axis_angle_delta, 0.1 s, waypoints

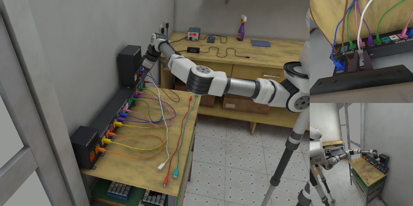R 909 -187 151, 39 0 -92, -1 100 0, 13. Base. Camera 525 847 721, 25 -79 -56, -96 -29 -2

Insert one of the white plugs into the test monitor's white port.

position: 0.7 0.0 0.0; rotation: 0.10 -0.71 -0.69 0.5; gripper: 0.0
base: 0.0 0.0 0.0
